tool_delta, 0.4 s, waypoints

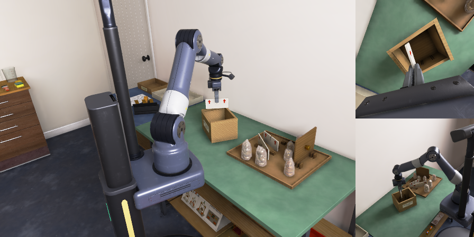R 165 584 1410, 1 100 0, -7 0 -100, 3. Base. Camera 782, -4 43 90, 100 9 0

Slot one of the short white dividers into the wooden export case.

R501505583501500470497
